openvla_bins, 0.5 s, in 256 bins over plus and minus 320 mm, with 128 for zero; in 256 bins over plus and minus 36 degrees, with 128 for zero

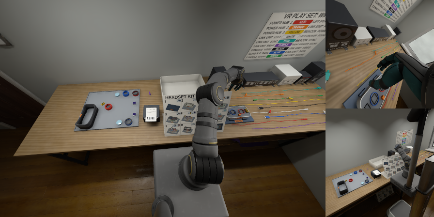R 499 -134 801, 0 57 82, 93 -30 20, 41, tips 13 12 104, 17 66 105, 4 66 105. Base. Head -5 55. Camera 1540, 0 -57 -82

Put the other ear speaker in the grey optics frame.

79 110 132 128 119 114 130 128 128 128 128 128 128 128 128 128 128 128 128 128 128
